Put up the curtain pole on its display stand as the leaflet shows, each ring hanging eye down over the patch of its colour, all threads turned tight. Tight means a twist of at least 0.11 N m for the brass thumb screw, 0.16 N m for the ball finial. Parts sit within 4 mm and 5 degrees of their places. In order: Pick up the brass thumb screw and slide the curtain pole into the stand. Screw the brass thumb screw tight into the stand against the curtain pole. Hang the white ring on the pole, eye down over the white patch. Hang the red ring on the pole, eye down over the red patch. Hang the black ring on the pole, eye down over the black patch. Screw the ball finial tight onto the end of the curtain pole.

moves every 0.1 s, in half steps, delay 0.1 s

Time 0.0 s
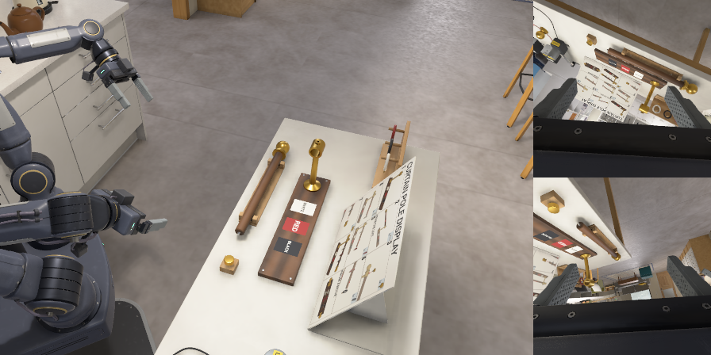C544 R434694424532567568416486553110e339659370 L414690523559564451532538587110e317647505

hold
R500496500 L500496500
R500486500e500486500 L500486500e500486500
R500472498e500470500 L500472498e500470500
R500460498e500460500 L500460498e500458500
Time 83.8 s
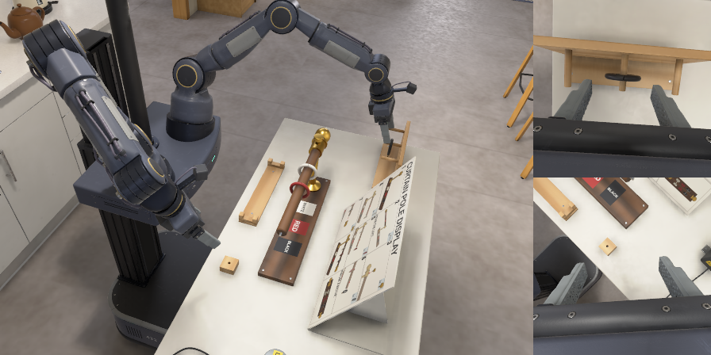C544 R471695410543587525550500414090e400610450 L604724535532594488466500406073e516640565

L504520498
L508536496
L512546495
L512546495
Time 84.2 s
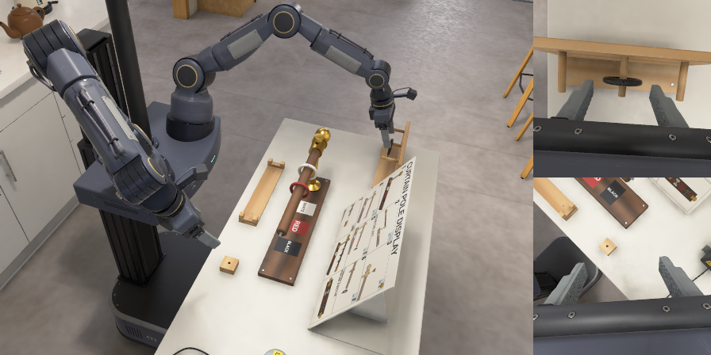C544 R471695410543587525550500414090e400610450 L606732534532594488466500406070e519644564

L510540497
L508526498
L504516500
L500506500
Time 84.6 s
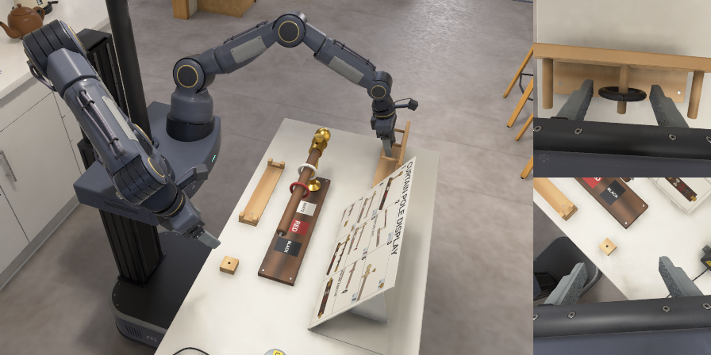C544 R471695410543587525550500414090e400610450 L608738533532594488466500406070e521649563

hold
hold
L498498500500500500482
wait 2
L498498502
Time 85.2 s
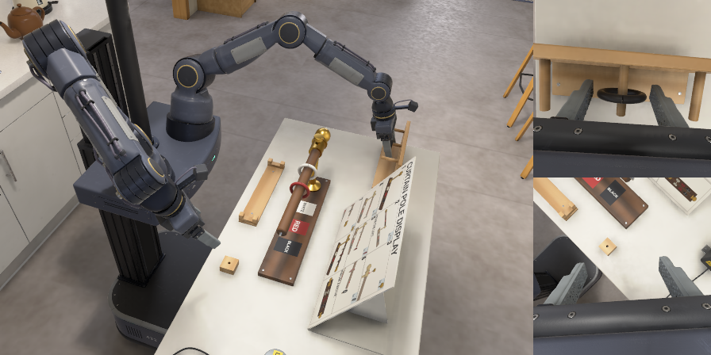C544 R471695410543587525550500414090e400610450 L608738533532594488466500406061e521649562

hold
hold
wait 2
L498494502
L496492502
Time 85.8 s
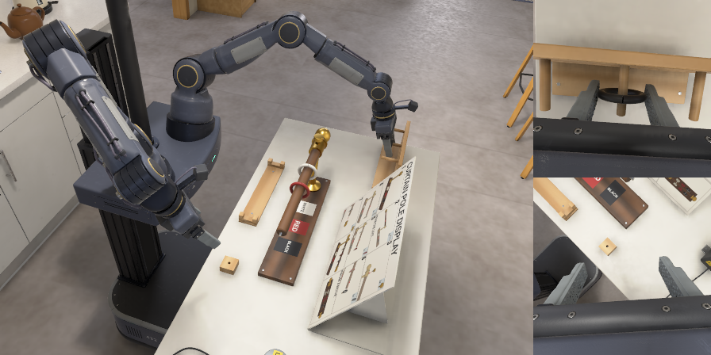C544 R471695410543587525550500414090e400610450 L608738533532594488466500406055e521649562

L490488503
L480486507
L467482510
L455478514500504500500
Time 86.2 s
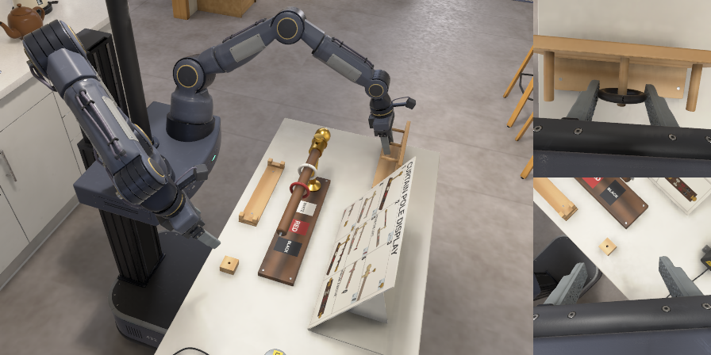C544 R471695410543587525550500414090e400610450 L603734535532594488466500406055e519645564

L443468509500510500500
L436454503500516500500
L430434492500524500500
L427418486500532500500
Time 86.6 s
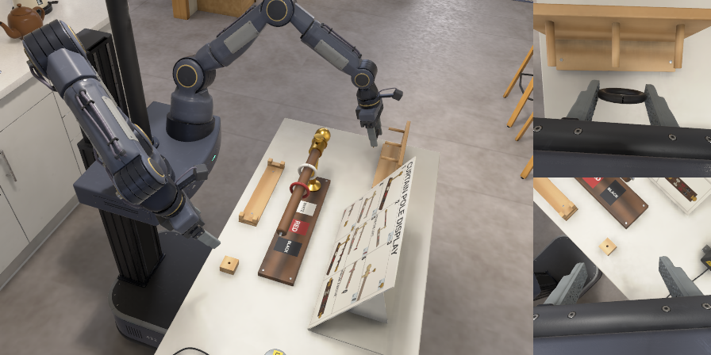C544 R471695410543587525550500414090e400610450 L589723535531594484453500412055e509633570

L425408482500538500500
L425408482502538502500
L423404482500538502500
L425406480500538502500
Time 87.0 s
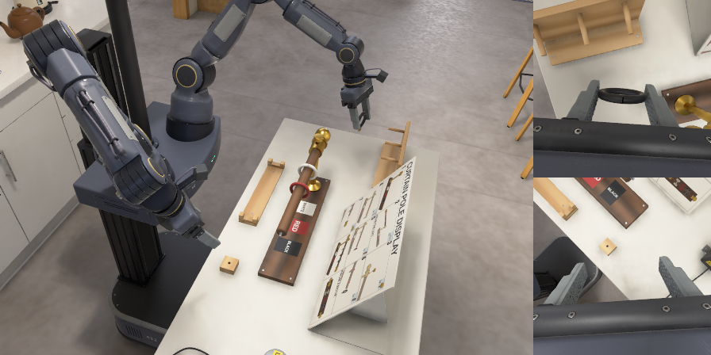C544 R471695410543587525550500414090e400610450 L573704531525594476431500428055e495621578

L433416483500534502500
L441426485500530502500
L456446490500522502500
L472468495500514500500
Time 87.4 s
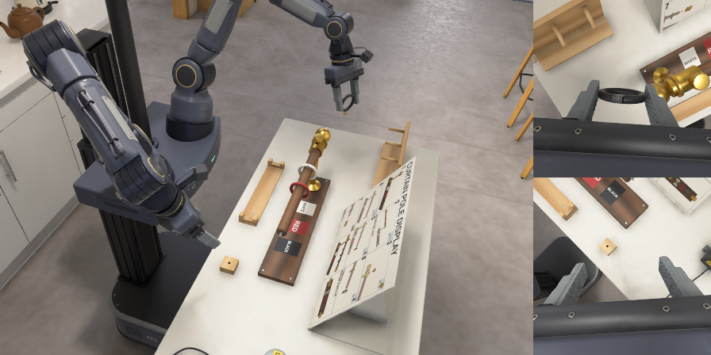C544 R471695410543587525550500414090e400610450 L563690528520594472418500443055e486616583

L488484497
hold
L498498502500500502500
L498500502
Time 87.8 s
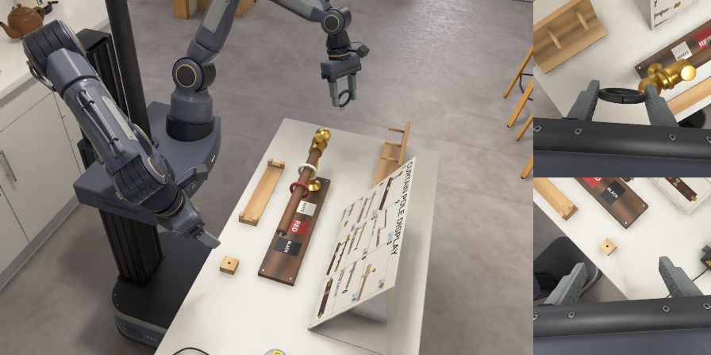C544 R471695410543587525550500414090e400610450 L562689528519594472417500444055e485616583

hold
B500499500
B500490500
B500475501
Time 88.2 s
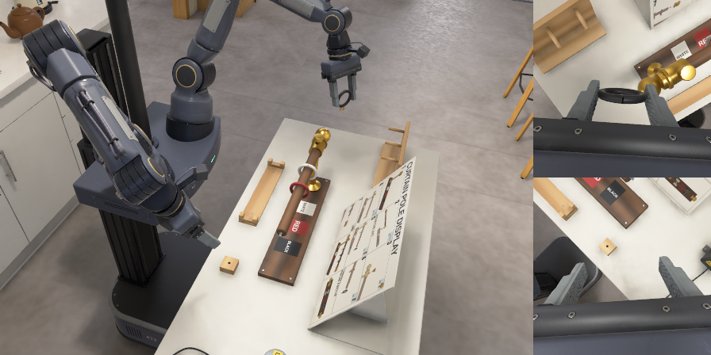C544 R471694410543587525550500414090e399610448 L562689527519594472417500444055e485616582

B500462501
B499457501
B499460501
B500473501
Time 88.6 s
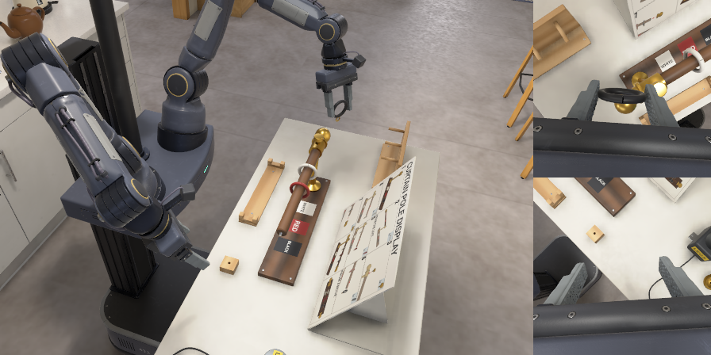C544 R465695393543586526551500414090e394610433 L555689511519594472417500444055e478616566

hold
hold
hold
hold
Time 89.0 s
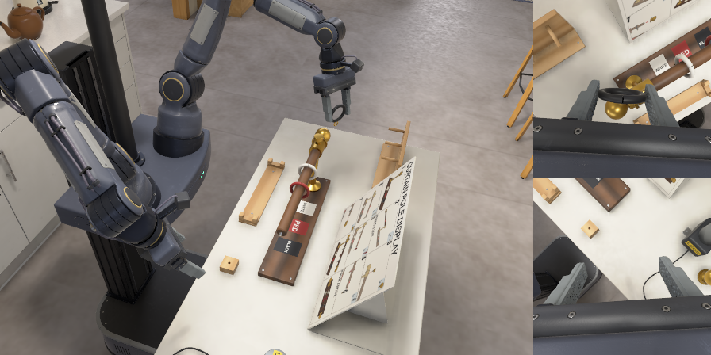C544 R465694392543587525551500414090e393610431 L555689510519594472417500444055e478616564

hold
hold
hold
hold
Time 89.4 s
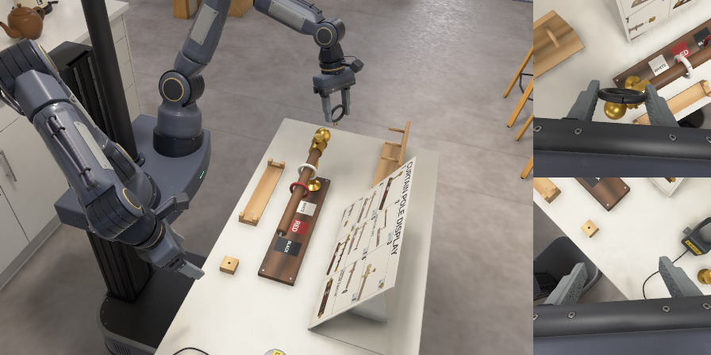C544 R464695391543587525551500414090e393610430 L555689509519594472417500444055e478616564

R500502492498500502492 L493500490500504500500
R505506480498498504500 L483502471500508500500
R512514463496496510500 L471506442500516500500
R519522445491496514500 L460510416500524500500
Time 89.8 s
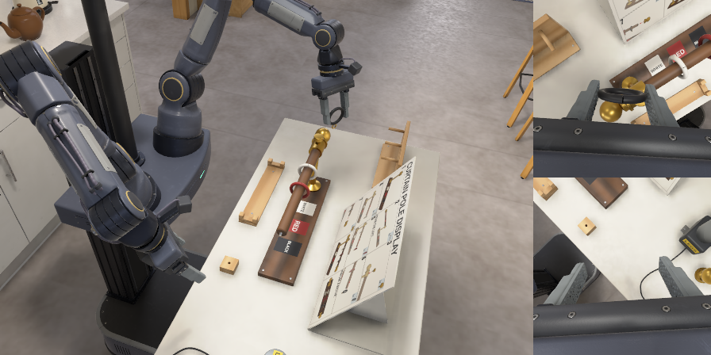C544 R466697385538589524552500415082e397611426 L551690501516594471413500451055e479616562

R526532427489494517492 L451510395500532500500
R530538413487494519500 L444512381500536500500
R535546408485494519500 L442512379500536500500
R537552406485494519500 L440514377498538500500
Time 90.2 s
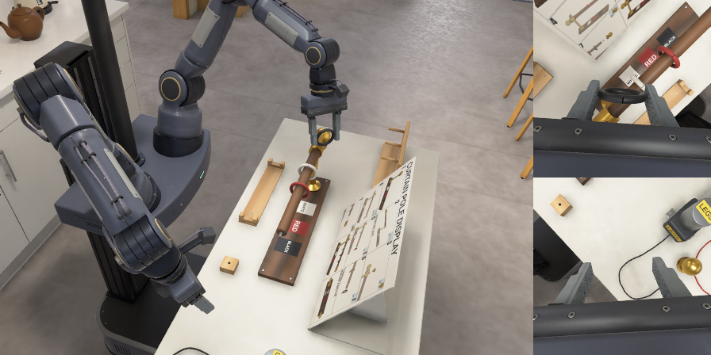C544 R472704369526595518556501417074e411616413 L540693478509594468404500472055e484618553

R537556410485496519500 L442514381498536500500
R536560412485498519500 L442514381498536500500
R534562414485498519500 L440514379500536500500
R532562416485498517500 L440514379500538500500
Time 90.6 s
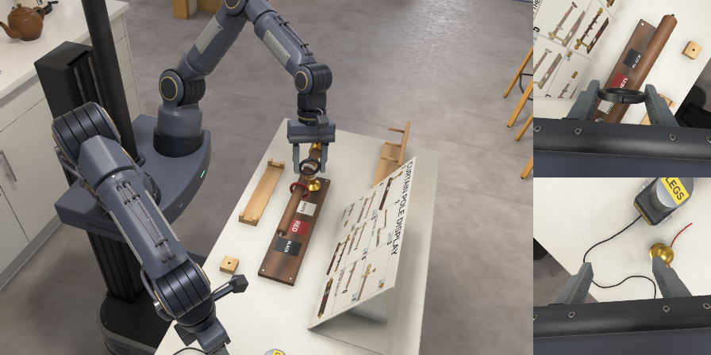C544 R480717350511599509558501419074e429628401 L528696453500594467400500499055e490623539

R528560423485500515500 L440514381498538500500
R523556437487500511500 L442514387498536500500
R516548455490500509500 L445522395498532498500
R510538470494502506500 L454532414498526498500
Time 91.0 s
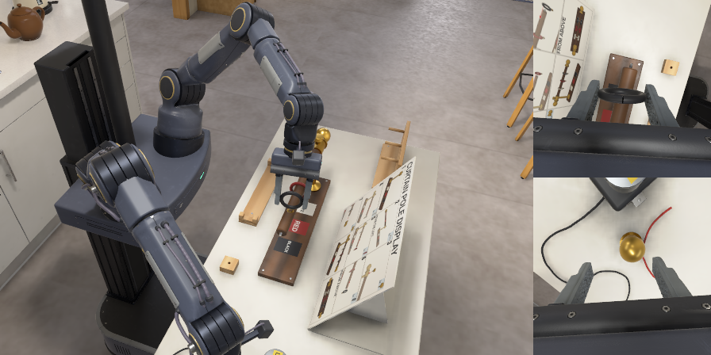C544 R486731335501600501558501419074e440642393 L514701425491594468404500527055e493631519

R503524486 L467548442498520500500
R500514496 L481562473500512500500
R500506502498500500500 L490568494
L496562504
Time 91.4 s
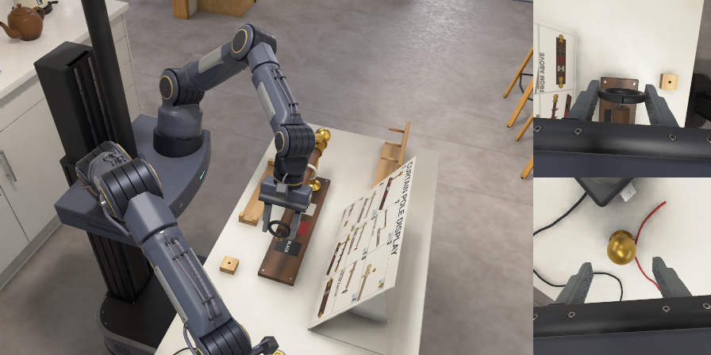C544 R486734333500600500558500418074e442645392 L511714419488594469406500535055e495638510

L500546508498500500500
L498530508
L498514506
hold
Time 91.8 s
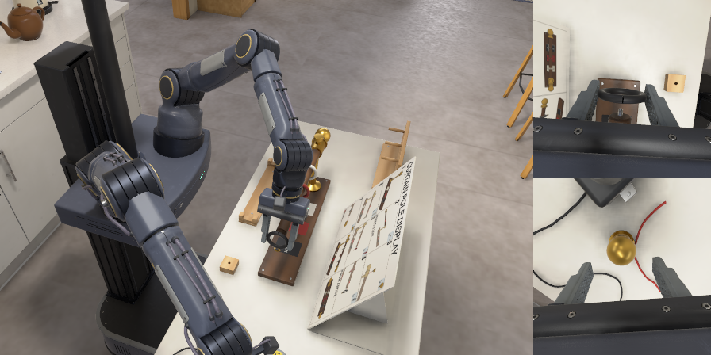C544 R486734333500600500558500418074e442645392 L511720420488594469406500535055e497640510

hold
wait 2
R498506504 L502496506
R498516504 L503496510
R500532504 L505498520498500498500
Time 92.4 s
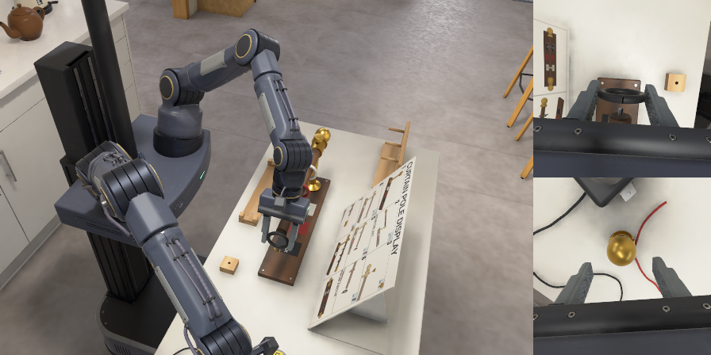C544 R486737333500600500558500418074e443646392 L511720421488594468406500535055e497640511

R500544504 L509498528
R498550504 L514498541
R498546502 L515496551
R498540502 L519496563
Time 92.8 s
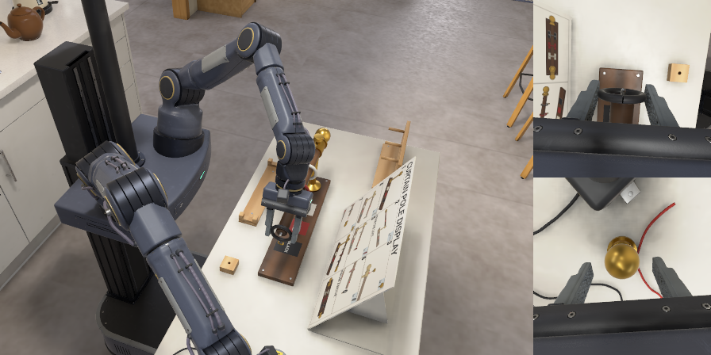C544 R486746333500600500558500418074e444651389 L514720428489594468406501535055e498637518

R498532504 L522496571
R500522504 L522498571
R500512502500500500492 L519498559
L514498543
